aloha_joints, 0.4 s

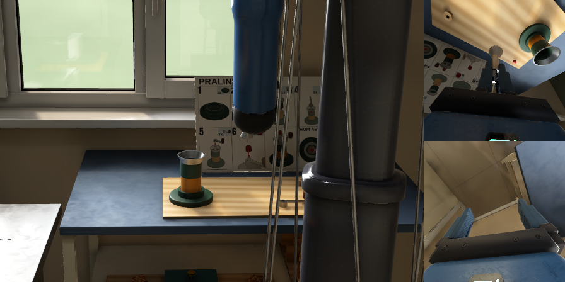R joints 14 27 78 0 -105 -14, 578 -343 970, 0 0 -100, 0 100 0, 94. L joints 8 8 109 -7 -104 26, 508 306 994, 21 15 -97, -60 80 0, 14. Torso joints 789. Base. Camera -1301 -18 1513, 93 21 -31, 23 -97 2
[0.145, 0.137, 1.904, -0.125, -1.809, 0.456, 0.15, 0.250, 0.472, 1.360, 0.001, -1.833, -0.250, 1.00, 0.789, 0.000, 0.000, 0.000]

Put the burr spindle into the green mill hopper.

[0.410, 0.057, 2.004, -0.065, -1.807, 0.214, 0.00, 0.250, 0.472, 1.361, 0.000, -1.833, -0.250, 1.00, 0.789, 0.000, 0.000, 0.000]
